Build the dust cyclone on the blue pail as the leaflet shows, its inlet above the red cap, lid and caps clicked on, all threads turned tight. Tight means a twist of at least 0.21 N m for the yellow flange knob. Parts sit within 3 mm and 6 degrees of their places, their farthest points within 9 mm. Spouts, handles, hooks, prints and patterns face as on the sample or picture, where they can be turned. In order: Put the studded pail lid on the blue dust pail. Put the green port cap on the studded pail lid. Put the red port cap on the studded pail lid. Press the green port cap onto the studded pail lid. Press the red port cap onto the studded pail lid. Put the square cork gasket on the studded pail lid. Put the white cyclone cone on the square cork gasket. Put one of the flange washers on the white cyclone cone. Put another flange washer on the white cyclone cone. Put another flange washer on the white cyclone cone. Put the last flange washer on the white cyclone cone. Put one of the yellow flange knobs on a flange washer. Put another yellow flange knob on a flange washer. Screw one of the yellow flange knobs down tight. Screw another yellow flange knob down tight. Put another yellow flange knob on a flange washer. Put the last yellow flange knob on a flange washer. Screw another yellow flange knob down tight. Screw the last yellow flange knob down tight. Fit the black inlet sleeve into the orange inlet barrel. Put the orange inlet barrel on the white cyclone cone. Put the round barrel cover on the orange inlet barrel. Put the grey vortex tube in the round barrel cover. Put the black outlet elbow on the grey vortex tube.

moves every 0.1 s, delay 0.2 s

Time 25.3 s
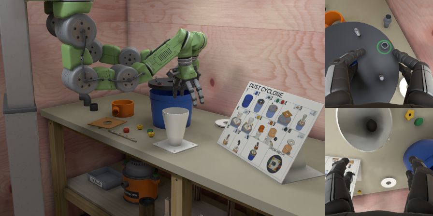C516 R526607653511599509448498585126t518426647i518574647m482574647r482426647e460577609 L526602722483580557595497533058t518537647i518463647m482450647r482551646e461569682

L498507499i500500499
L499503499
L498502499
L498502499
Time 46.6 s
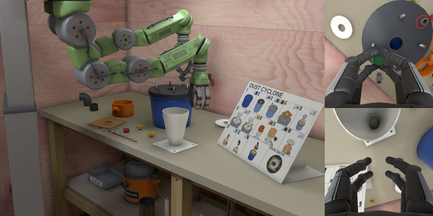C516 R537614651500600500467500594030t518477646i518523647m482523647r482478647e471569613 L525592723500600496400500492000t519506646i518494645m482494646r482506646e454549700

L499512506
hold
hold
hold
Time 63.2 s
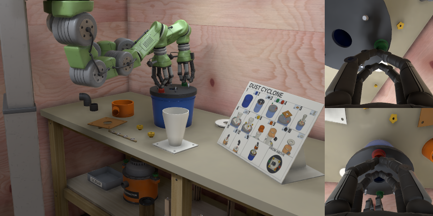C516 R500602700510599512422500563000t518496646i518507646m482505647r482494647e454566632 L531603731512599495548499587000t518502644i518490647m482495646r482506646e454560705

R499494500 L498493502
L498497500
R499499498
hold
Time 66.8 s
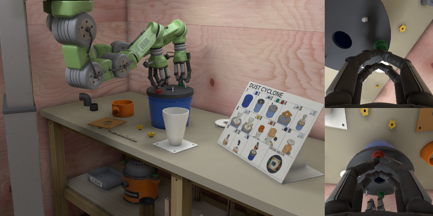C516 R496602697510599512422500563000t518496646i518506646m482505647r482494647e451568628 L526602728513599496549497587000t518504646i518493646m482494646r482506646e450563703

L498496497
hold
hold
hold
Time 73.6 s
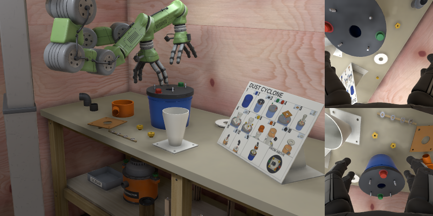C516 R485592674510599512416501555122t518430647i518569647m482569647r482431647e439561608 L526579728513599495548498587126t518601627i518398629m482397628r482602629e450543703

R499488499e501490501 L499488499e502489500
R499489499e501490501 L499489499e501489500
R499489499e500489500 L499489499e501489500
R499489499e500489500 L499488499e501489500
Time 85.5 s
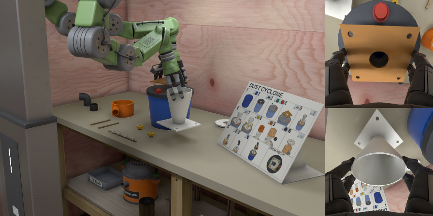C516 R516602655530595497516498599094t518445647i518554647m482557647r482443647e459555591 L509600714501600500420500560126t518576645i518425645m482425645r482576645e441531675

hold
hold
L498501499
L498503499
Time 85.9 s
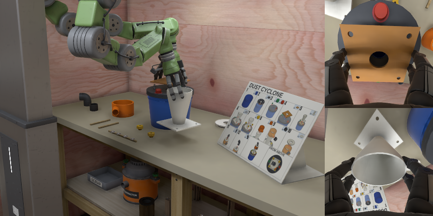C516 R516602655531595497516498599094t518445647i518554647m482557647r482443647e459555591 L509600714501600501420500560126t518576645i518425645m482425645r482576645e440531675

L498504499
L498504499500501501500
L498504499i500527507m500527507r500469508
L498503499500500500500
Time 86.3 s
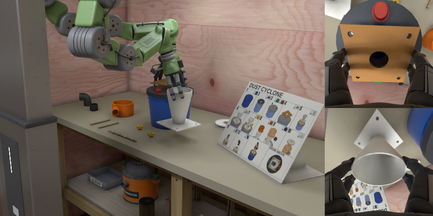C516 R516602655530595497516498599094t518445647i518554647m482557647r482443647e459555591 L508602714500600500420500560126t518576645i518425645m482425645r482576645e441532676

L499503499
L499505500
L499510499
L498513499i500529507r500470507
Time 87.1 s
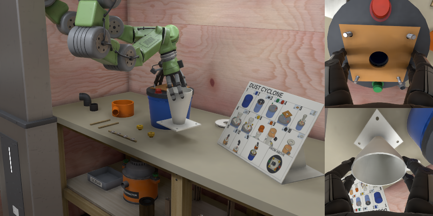C516 R516602655531595497516498599094t518445647i518554647m482557647r482443647e459555591 L508608714500600500420500560126t518576645i518424645m482424645r482575646e441534676

Lt500488504i500522506m500521506r500478506
Lt500496502i500507503m500507503r500493503
Lt500501500i500499500m500499500r500501500
L498499499t500501500i500499499m500499499r500501499
L498497499t500501499i500498499m500498499r500501499
L499492499t500502499i500498499m500498499r500502499
L499485499t500506495i500494496m500494496r500505496
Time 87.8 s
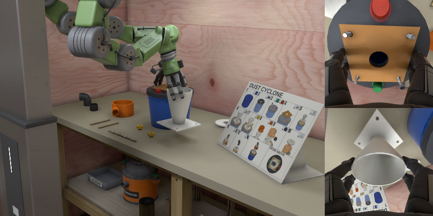C516 R516602655530595497516498599094t518445647i518554647m482557647r482443647e459555591 L508608714500600500420500560126t518578645i518422644m482422644r482578644e441534676

L498482499t500507496i500493496m500494496r500506496e499496501
L498484499t500505497i500496497m500496497e500497501
L498490499i500499499m500499499
L499496499t500499500
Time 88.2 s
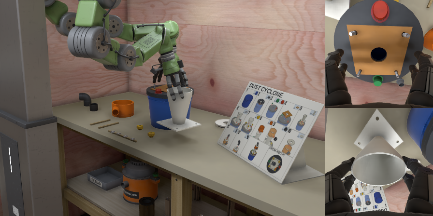C516 R516602655530595497516498599094t518445647i518554647m482557647r482443647e459555591 L508602714500600500420500560126t518585640i518416641m482416641r482583641e440533675

hold
hold
hold
Lt500499501i500501501m500501501r500499501
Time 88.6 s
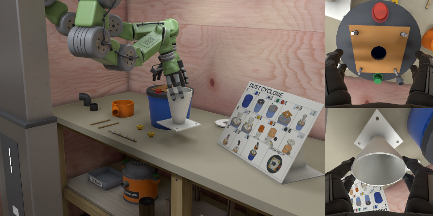C516 R516602655530595497516498599094t518445647i518554647m482557647r482443647e459555591 L508601714500600500420500560126t518584640i518417641m482417641r482584640e441532676

Lt500496503i500504503m500504503r500496503
Lt500492505i500507505m500507505r500492505
Lt500492505i500508505m500508505r500491505
hold
Lt500497502i500504502m500504502
hold
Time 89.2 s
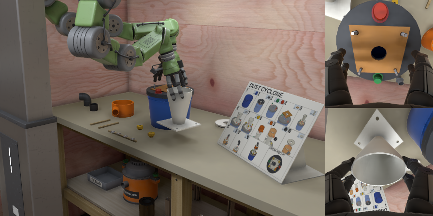C516 R516602655531595497516498599094t518445647i518554647m482557647r482443647e459555591 L508601714500600500420500560126t518577645i518422645m482422645r482578645e441532676

hold
R499493499 L498493499
R500485499 L496485499500501499500t500497500i500503500m500503500r500496501
R503474498500499499500 L489476498501502497500t500492500i500509500m500509500r500490501
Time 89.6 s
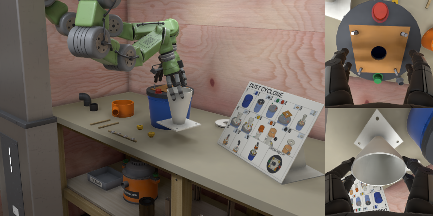C516 R516602655530595497516498599094t518445647i518554647m482557647r482443647e459554591 L508601714500600500420500560126t518574647i518426647m482426646r482574646e441532675

R505464497499498499500 L481470496501503496500t500489500i500512500m500512500r500487500
R506454499499497499500 L470476492502505496500t500490500i500511500m500511500r500489500
R507450503499495499500 L462488489503507497500t500492500i500511500m500511500r500490500
R506451511499493499500e512480520 L458502487502507498500t500494500i500511500m500511500r500489500
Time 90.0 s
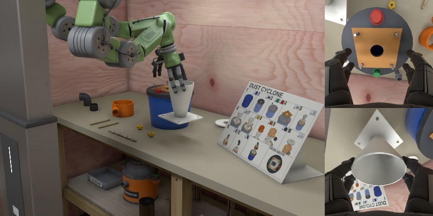C516 R518590655531595497514498599094t518445647i518554647m482557647r482443647e460549593 L503591713505600502423503563112t518564647i518436647m482436647r482563647e431535671

R504454520498492500500e513480527 L459512486501506499500t500495500i500511500m500511500r500489500
R499462532498491500500e512477531 L461519485501506501500t500494500i500511500m500511500r500489500e467525483
R495472541499491499500 L463522485501506502500t500493500i500511496m500512496r500489496
R491481545500492499500 L463524485500506502500t500492500i500511492m500512492r500489492
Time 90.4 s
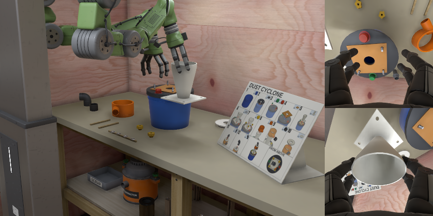C516 R521569661532595499503500600094t518445647i518554647m482557647r482443647e465539603 L486592707509599505429503570091t518556647i518449647m482449647r482551647e414545663

R487487547500493500500t500517500i501470498m501472500r501531499 L464524485500505501500t500492499i500512486m500512486r500488486
R485492548500495500500 L464525484500505502500t500491496i500512487m500511487r500489487
R484496549501496500500 L465525484500506502500t500491493i500511492m500510492r500489492
R484500549502497500500 L466525484499506502500t500491490i500511497m500510497r500490497
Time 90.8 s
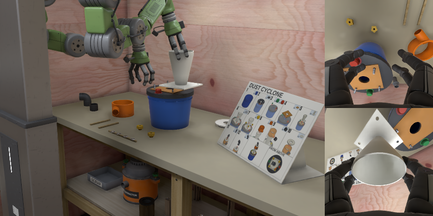C516 R517562682532595500492502600094t518445647i518554647m482557647r482443647e467531618 L471603701508600505435501576065t518546647i518465636m482465636r482535637e400554655

R485503548502498500500 L467526484499505503500t500488487i500506499m500506499r500491499
R486505544502499500500 L467526484499505503500t500489490i500506499m500506499
R487506537503499500500 L467526485499505502500t500491494i500504499m500505499r500496499
R491506525503500500500 L468527485499505502500t500494499m500504500
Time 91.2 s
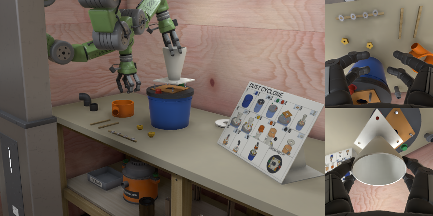C516 R511563703532595502488502599094t518445647i518554647m482557647r482443647e467523633 L456614695505600504442500581040t518532634i518476631m482475631r482524631e388559647

R495506513 L469528484499505502500t500495500i500502500
R498504504 L470528484499505502500t500494500r500499500
L472529485499505502500t500496499i500503499m500502499r500497499
R500499499 L476531487499504502500t500498500i500501500m500499500r500499500
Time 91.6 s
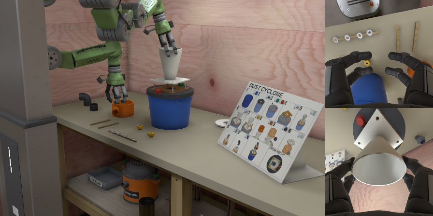C516 R508565713531595503489500599094t518445647i518554647m482557647r482443647e466521638 L442626689503600502448500586029t518524631i518479630m482479631r482521630e377563640

L480531489499504502500t500500499i500503499m500502499r500498499
L486524493t500499500i500499500m500499500r500501500
L493516496500501500500
L498508498t500500501i500498501r500501501
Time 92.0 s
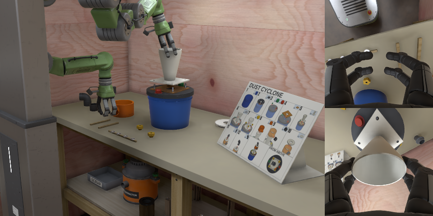C516 R508566714532595504488499599094t518445647i518554647m482557647r482443647e466521638 L432639684500600500454500589024t518521630i518481630m482480630r482519630e372566636

hold
L500499498
hold
hold
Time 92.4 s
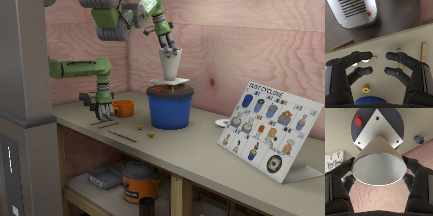C516 R508566714532595504488499599094t518445647i518554647m482557647r482443647e466521638 L431642683500600500454500589025t518521631i518480631m482479630r482520631e372566635

hold
hold
L501499498
hold
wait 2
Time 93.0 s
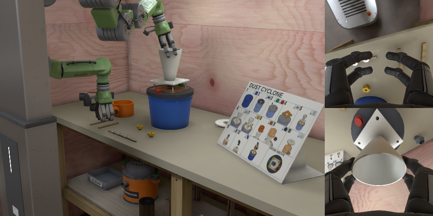C516 R508566714532595504488499599094t518445647i518554647m482557647r482443647e466521638 L431642683500600500454500589025t518521631i518479631m482479630r482520631e372566636

R501502497i501470498m501472500r501531499
R502505497500499501500i501470498m501472500r501531499
R501505497i501470498m501472500r501531499
R500504498i501470498m501472500r501531499
R500503498i501470498m501472500r501531499
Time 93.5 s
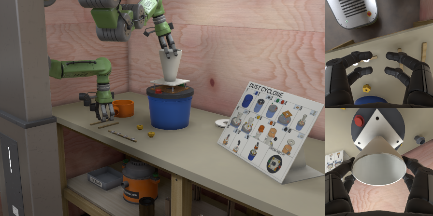C516 R508567713531595504488499599094t518445647i518554647m482557647r482443647e467522637 L431642683500600500454500589025t518521631i518479631m482479630r482520631e372566636

R500502498i501470498m501472500r501531499
R499503498i501470498m501472500r501531499
R499505498i501470498m501472500r501531499
R500510499i501470498m501472500r501531499
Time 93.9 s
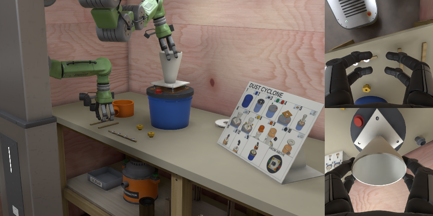C516 R508569713531595504488499599094t518445647i518554647m482557647r482443647e467523637 L431642683500600500454500589025t518521631i518479631m482479630r482520631e372566636

R500514499i501471499m501472500r501531500
R500510498i501471499m501472500r501531500
Ri501470498m501472500r501531499
Rt499517500i501470498m501472500r501531499
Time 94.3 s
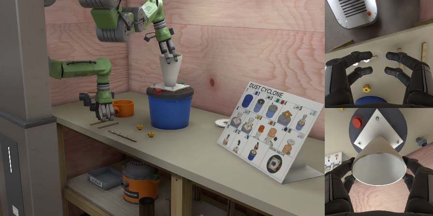C516 R508574713531595504488500599094t518445647i518554647m482557647r482443647e467525637 L431642683500600500454500589025t518521631i518479631m482479630r482520631e372566636

Ri501471498m501472500r501531499
Rt500513501i501478500m501479501r501523501
Rt500504501i500492501m500493501r500508501
Rt500499500i500501500m500501500r500499500
R500499499t500499500i500501500m500501500r500499500
R500498499t500499500i500502500m500502500r500498500
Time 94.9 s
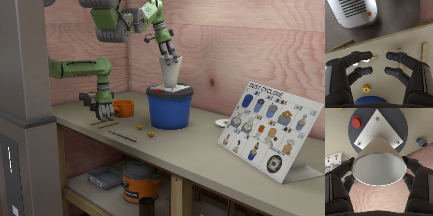C516 R508574713531595504488499599096t518443647i518556647m482558647r482442647e467525637 L431642683500600500454500589025t518521631i518479631m482479630r482520631e372566636

R501495498t500498500i500502500m500502500r500498500
R501491498t500494500i500507500m500505500r500495500 L500499499
R500486498t500489500i500512500m500509500r500491500e501496501
R499482498m500507500r500493500e501494501
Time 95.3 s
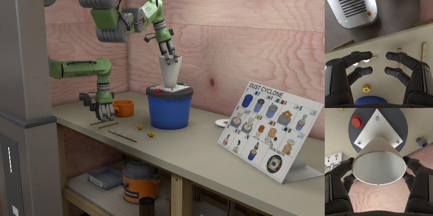C516 R508573713531595504488499599101t518441647i518558647m482560647r482440647e467525637 L431642683500600500454500589025t518521631i518479631m482479630r482520631e372566636

R499483499t500496500i500505500e501493502
R500488499
R500495498i500499500
hold
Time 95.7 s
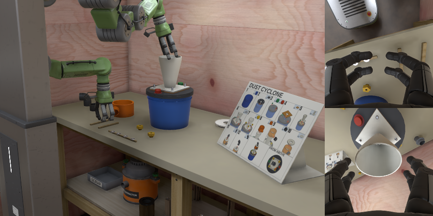C516 R508567713531595505487499599121t518432647i518569647m482568647r482432647e467522638 L431642683500600500454500589025t518521631i518479631m482479630r482520631e372566636

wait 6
R500499498
hold
hold
hold
Rt500499500i500501500m500501500r500499500
Rt500497500i500503500m500503500r500497500
Rt500495500i500505500m500505500r500495500
Rt500495500i500505500m500505500r500495500
hold
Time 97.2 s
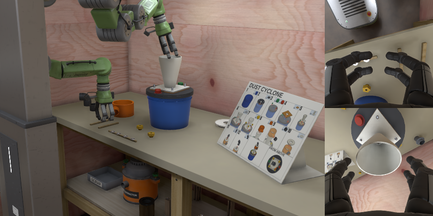C516 R508566713531595504488499599126t518428647i518572647m482572647r482428646e467522638 L431642683500600500454500589025t518521631i518479631m482479630r482520631e372566636

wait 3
R495495496500499500500 L503503497499501502500
R488492493500497500500t500503500i500497500m500497500r500503500 L508507494498503503500
R478492487500493501500t500509500i500491500m500491500r500509500 L514510488499505503500
R469495481499489502500t500512500i500488500m500488500r500512500 L516512482500506501500
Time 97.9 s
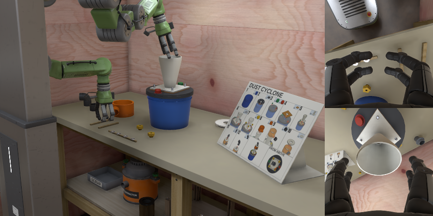C516 R507565712531595505486499599126t518426647i518574647m482574647r482426646e466523636 L432643682498600499456500590025t518521631i518479631m482479630r482520631e374567637

R465502473497485502500t500511500i500489500m500489500r500512500 L510510482501504498500
R465510468496482503500t500508500i500489500m500489500r500511500 L501506486502501496500
R469519466496480504500t500505500i500489500m500489500r500512500 L497503492501499497500
R475526465495480504500t500505500i500489500m500489500r500512500
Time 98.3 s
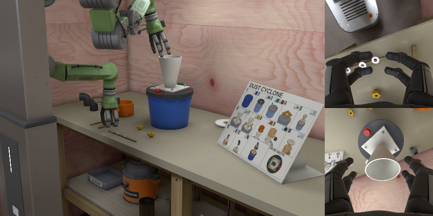C516 R493565704527596508468501595106t518439647i518561647m482561647r482439647e459530625 L437648676498600499461500592025t518521631i518479631m482479630r482520631e373568638

R482531466495481505500t500505500i500489500m500489500r500512500
R487534467495482505500t500507499i500489496m500489496r500512494
R490536467495483505500t500508500i500489492m500489492r500512490
R491537467495484504500t500509500i500488487m500488487r500512485e497527472 Le500499500
